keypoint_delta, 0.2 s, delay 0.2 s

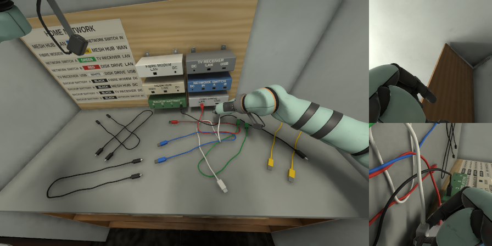R 119 348 411, 1 68 73, -100 -1 3, 4, tips 13 28 104, 13 52 105, 6 38 53. L -76 -86 292, 39 -21 90, -79 42 44, 16, tips 13 -19 104, 13 -59 105, 5 -36 62. Base. Head 17 27. Camera 414, -6 70 71, 100 9 0

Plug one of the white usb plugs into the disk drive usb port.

R505500512487497505496497503t501510497i501489497m500499501 L500500500504498498497502502t500500500i500500500m500500500 B500500500
